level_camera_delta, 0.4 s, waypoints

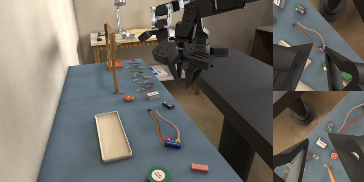R 126 260 760, 14 97 -22, -31 -17 -94, 46. L 125 242 518, -3 99 12, 65 11 -75, 28. Camera 418, -2 45 89, 100 4 0

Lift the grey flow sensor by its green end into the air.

R491538477489525481500 L468547540511452496500
